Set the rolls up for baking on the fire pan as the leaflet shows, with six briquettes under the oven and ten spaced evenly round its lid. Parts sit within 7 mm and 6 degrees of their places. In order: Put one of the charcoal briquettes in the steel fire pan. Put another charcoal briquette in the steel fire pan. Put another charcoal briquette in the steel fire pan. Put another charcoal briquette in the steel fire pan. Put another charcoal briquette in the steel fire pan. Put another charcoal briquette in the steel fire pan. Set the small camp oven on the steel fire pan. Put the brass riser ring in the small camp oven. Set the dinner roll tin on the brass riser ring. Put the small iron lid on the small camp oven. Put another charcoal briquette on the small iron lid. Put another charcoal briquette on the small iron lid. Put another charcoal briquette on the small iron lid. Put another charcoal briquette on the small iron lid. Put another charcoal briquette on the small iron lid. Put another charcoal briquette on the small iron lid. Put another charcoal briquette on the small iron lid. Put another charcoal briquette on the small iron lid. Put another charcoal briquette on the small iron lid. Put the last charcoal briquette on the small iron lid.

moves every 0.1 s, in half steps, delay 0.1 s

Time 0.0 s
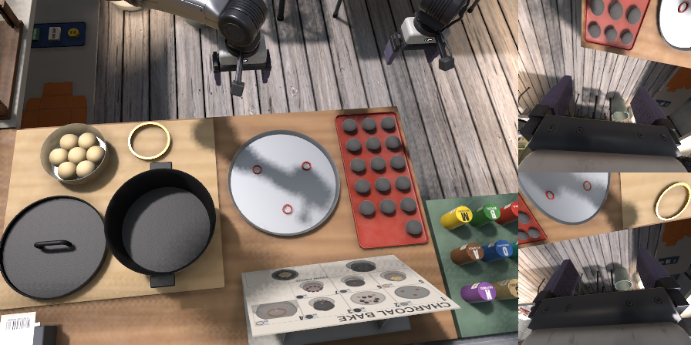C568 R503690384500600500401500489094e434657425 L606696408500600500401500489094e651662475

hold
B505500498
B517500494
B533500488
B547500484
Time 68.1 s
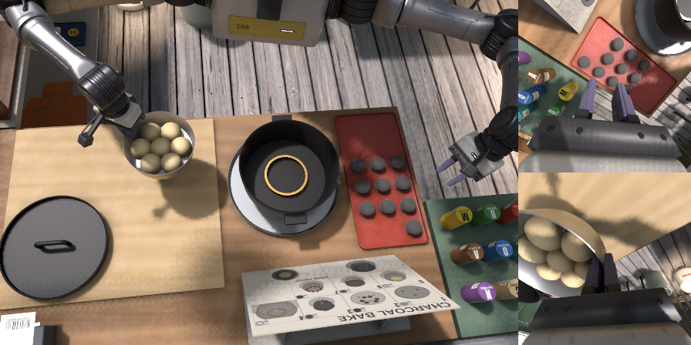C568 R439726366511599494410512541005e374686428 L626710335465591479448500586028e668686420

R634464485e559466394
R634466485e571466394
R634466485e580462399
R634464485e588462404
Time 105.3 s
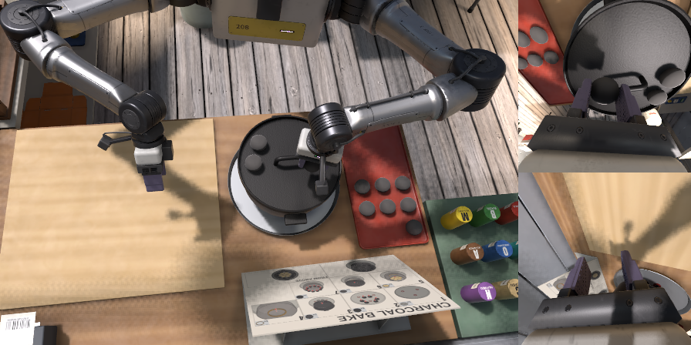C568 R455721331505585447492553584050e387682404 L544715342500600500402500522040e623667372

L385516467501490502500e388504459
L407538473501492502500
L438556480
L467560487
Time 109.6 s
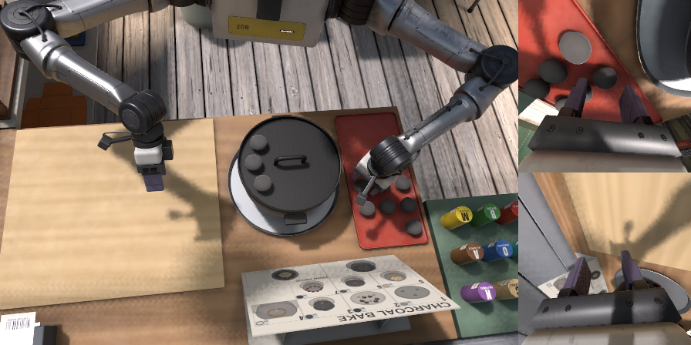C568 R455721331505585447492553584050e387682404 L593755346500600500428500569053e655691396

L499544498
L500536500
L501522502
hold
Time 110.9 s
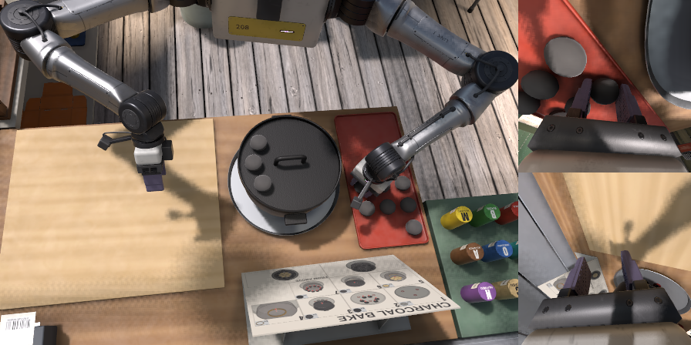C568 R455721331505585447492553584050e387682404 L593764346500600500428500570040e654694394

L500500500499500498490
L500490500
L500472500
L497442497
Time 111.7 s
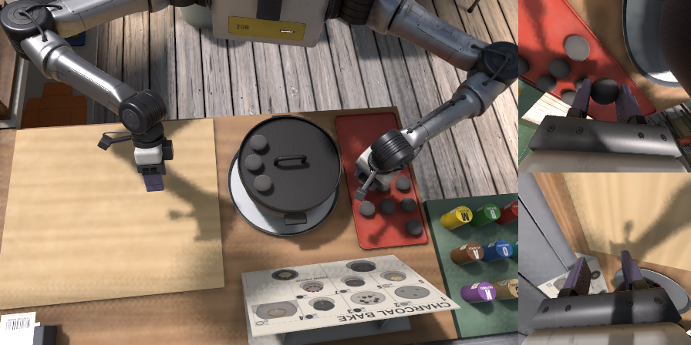C568 R455721331505585447492553584050e387682404 L589742345500600500432500573040e654687395

L421388476502532499500
L407404473502536499500
L394418467500536500500
L384434465500536500500
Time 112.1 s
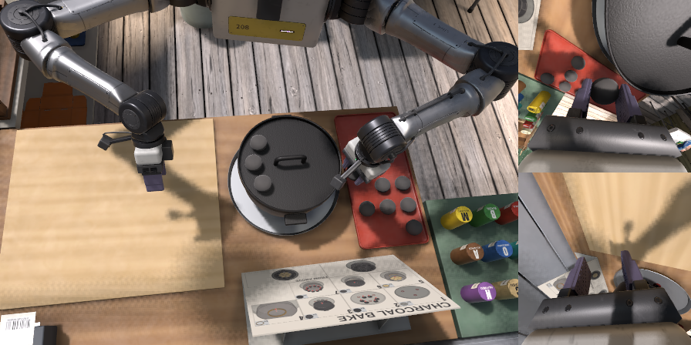C568 R455721331505585447492553584050e387682404 L572720340500600500451500587040e644676385

L377446463500536500500e395460437
L375466462499536503500
L375494462499534503500
L390530469498530501500
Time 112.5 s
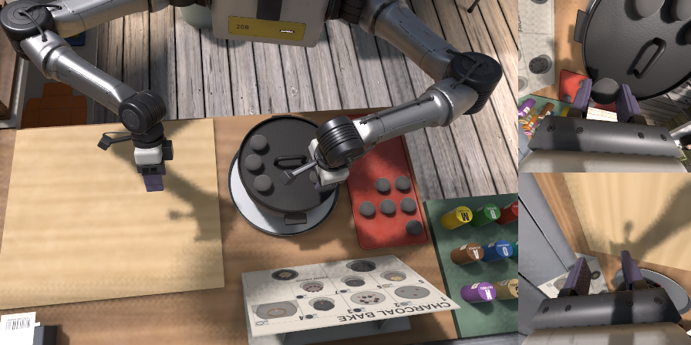C568 R455721331505585447492553584050e387682404 L547710332500600501475499597040e622668371

L420562478498522501500
L455578486500514500500e461536479
L482576492e482532488
L494558496
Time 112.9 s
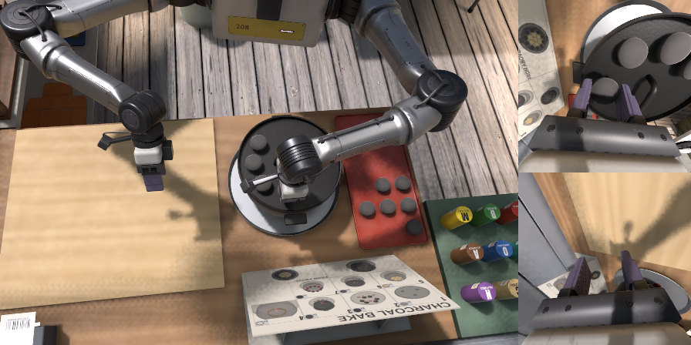C568 R455721331505585447492553584050e387682404 L531722327500600501490499599040e606674363

L500540500
L500520500
L502508499
hold
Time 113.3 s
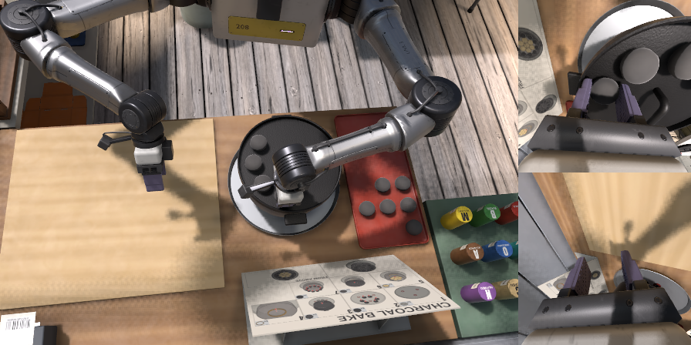C568 R455721331505585447492553584050e387682404 L531729327500600500489500599040e605678362

hold
hold
L500500500500500500514
hold
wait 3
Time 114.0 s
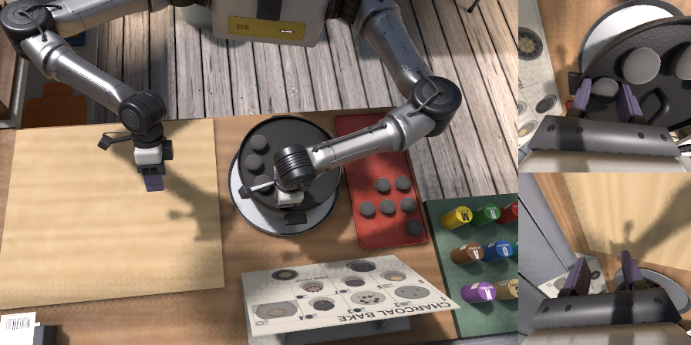C568 R455721331505585447492553584050e387682404 L531729327500600500489500599046e605678362

hold
L500498500
L500484500
L505466502
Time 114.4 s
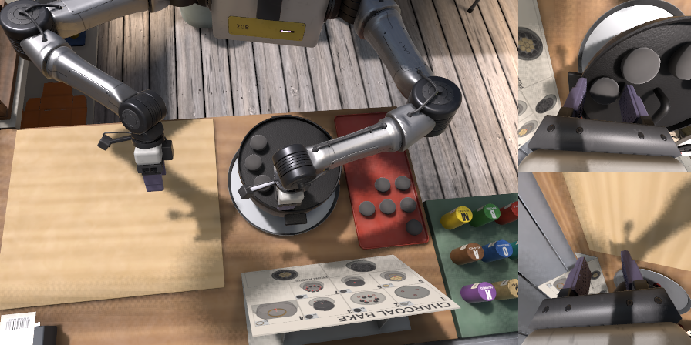C568 R455721331505585447492553584050e387682404 L531729327500600500489500599054e605678362

L526448507
L553440513
L589458522500498500500e581480534
L613488528e603492547
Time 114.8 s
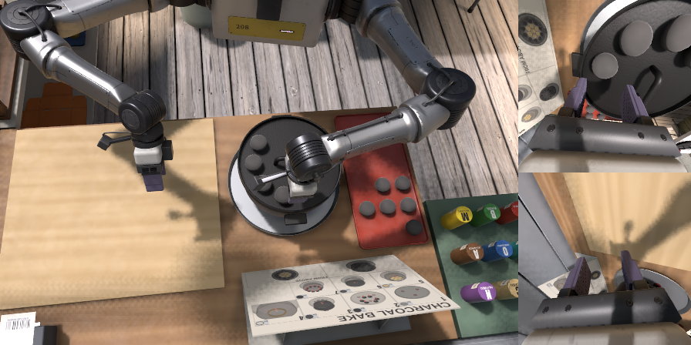C568 R455721331506585447492553584050e387682404 L539718329500600500489500599054e610674364

L623516532500498500500e610510555
L623532532500496500500e609520562
L621540533502496499500
L619544532502496499500
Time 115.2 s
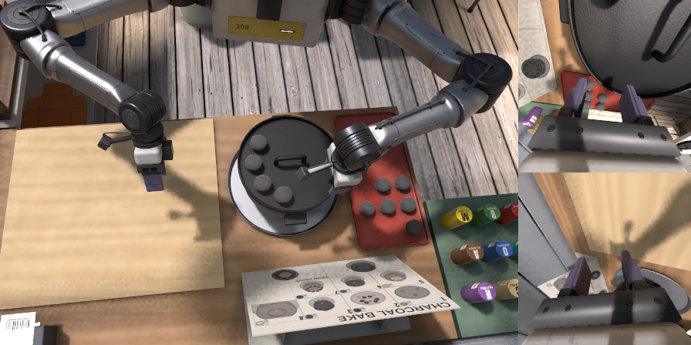C568 R455721331506585447492553584050e387682404 L564722336500600499487501599054e632675376

L618550530500496500500
L616554531500496500500
L612560531502496499500
L602566528502496499500e558532574
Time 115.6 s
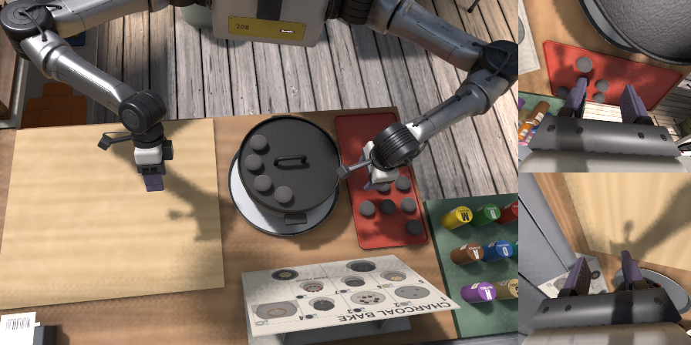C568 R455721331506585447492553584050e387682404 L589733343499600500484500599054e651682392

L584570522500496500500e542526561
L567568516499496498500
L544564513
L526556507500498500500
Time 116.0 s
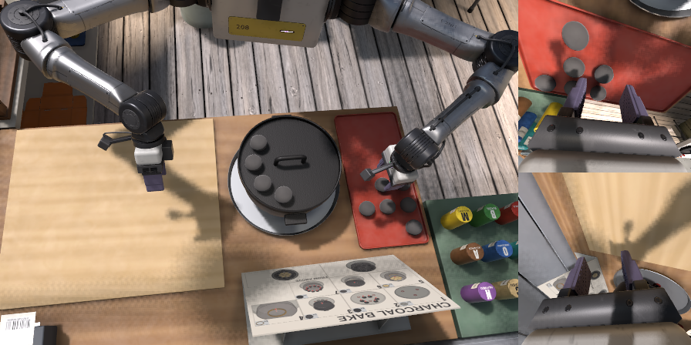C568 R455721331506585447492553584050e387682404 L606747347500600500481500598054e661689405

L512540502
L504524500
L500512500
L500504500
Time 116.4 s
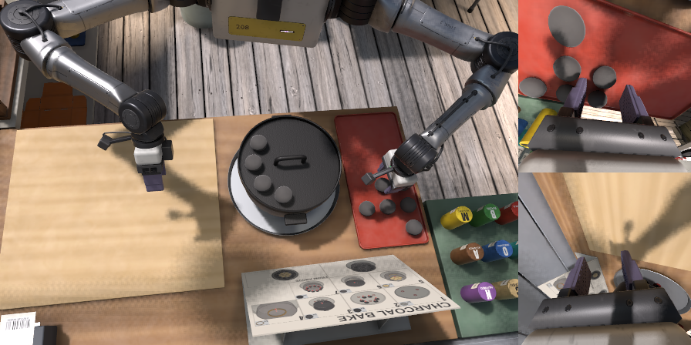C568 R455721331505585447492553584050e387682404 L608755348500600500481500598054e662692407

hold
hold
L500520500
L500538500
L500544500
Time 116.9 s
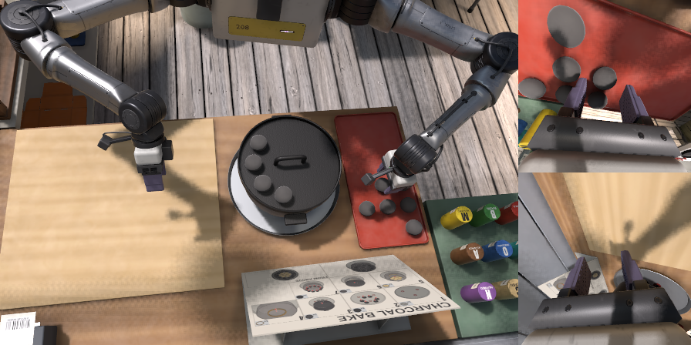C568 R455721331505585447492553584050e387682404 L608756348500600500481500598054e662692407

L500536500
L500522500
hold
hold
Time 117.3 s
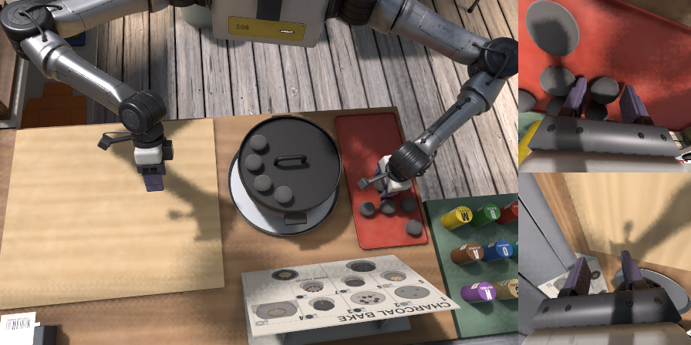C568 R455721331505585447492553584050e387682404 L608764348500600500481500598054e661695405

hold
L500500500500500500460
L500500500500500500460
L500500500500500500460
L500500500500500500460
L500500500500500500460
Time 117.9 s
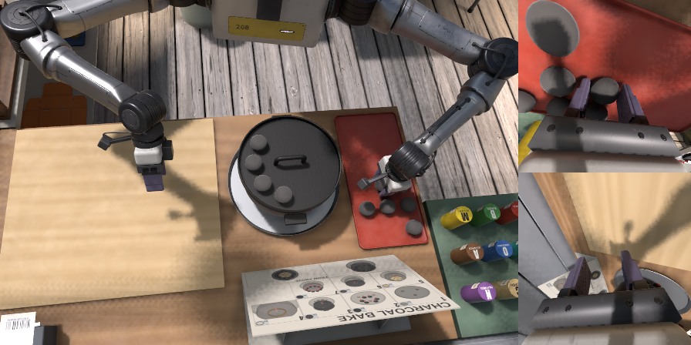C568 R455721331505585447492553584050e387682404 L608764348500600500481500598042e661695405

L500500500500500500490
L498490501500500500490
L498472501500500500490
L488444496e499478498
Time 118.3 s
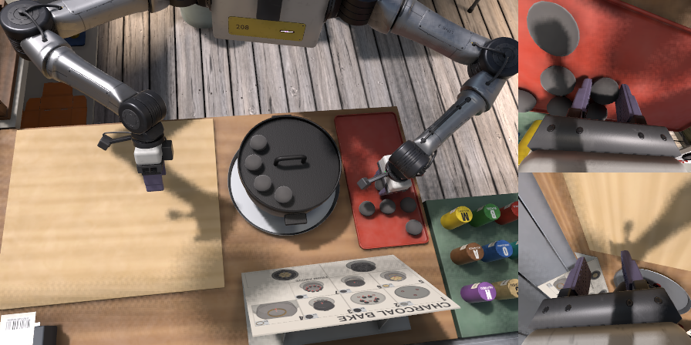C568 R455721331505585447492553584050e387682404 L608763348500600500481500598040e662695406

L470414490500498500500e490468485
L445398481500494500500e477460464
L423398475500490500500
L406404471500488500500
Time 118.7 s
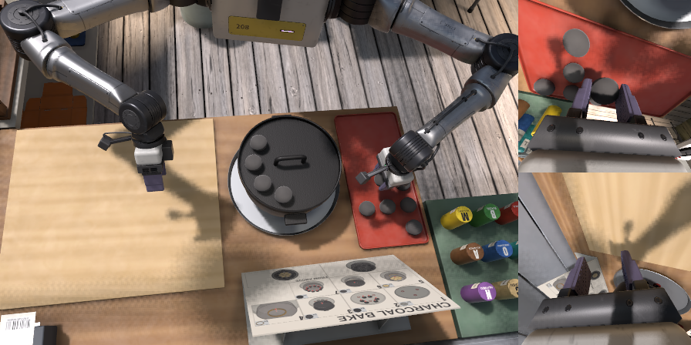C568 R455721331505585447492553584050e387682404 L600745345500600500478500598040e660689403

L397414468500486500500
L390422467500486500500
L385428467500484500500e415454422
L383438465500484500500e408454427
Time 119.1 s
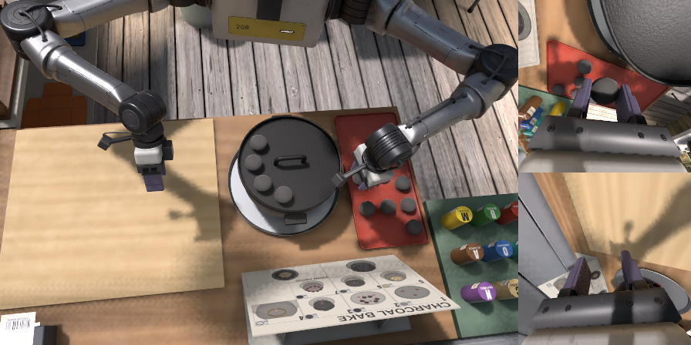C568 R455721331505585447492553584050e387682404 L578727339500600500468500595040e647681387

L380448464500484500500e401462432
L387474466501486502500e405476441
L400508471501490502500
L429536479498494501500
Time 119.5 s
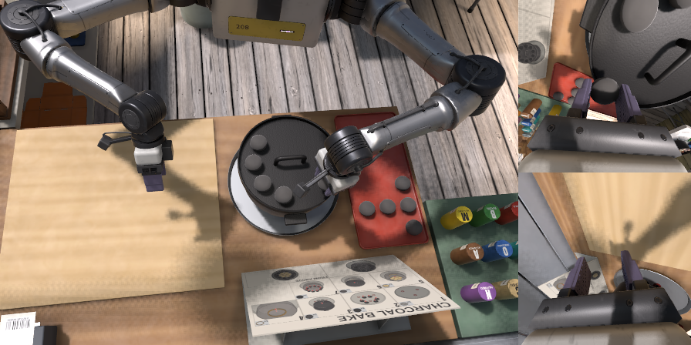C568 R455721331505585447492553584050e387682404 L553718331500600500458500591040e627672372

L461554488
L485552495
L497538499
L500520500500500500500
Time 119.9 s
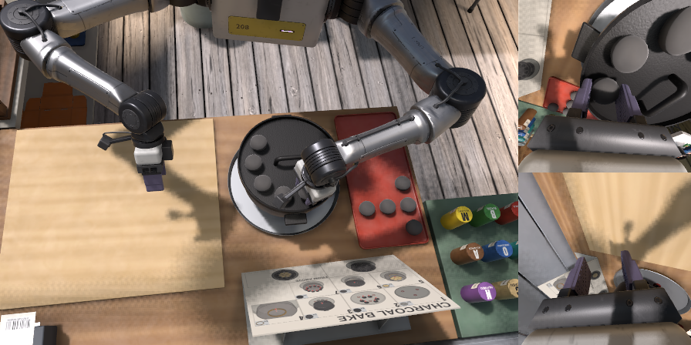C568 R455721331505585447492553584050e387682404 L546728329500600500456500590040e618676367

hold
hold
hold
L500500500500500500514
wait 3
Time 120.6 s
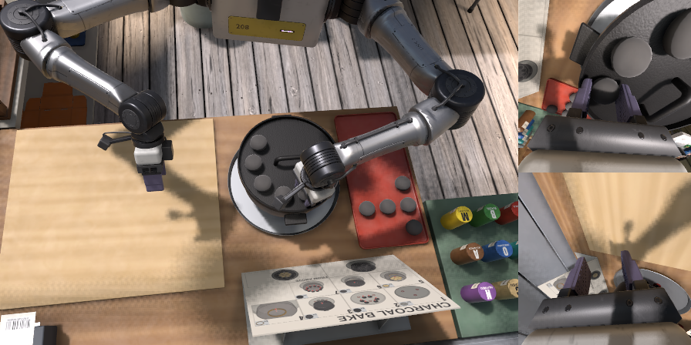C568 R455721331505585447492553584050e387682404 L546729329500600500456500590040e618678367

hold
hold
hold
hold
L500492500
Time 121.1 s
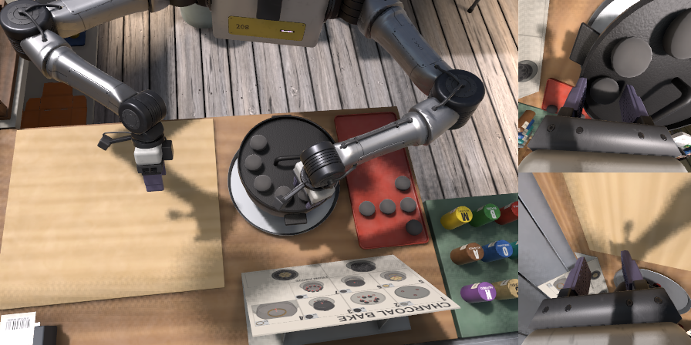C568 R455721331505585447492553584050e387682404 L546730329500600500456500590054e618678367

L502478499
L514460503
L539448510500498500500
L569458517500496500500e560478536
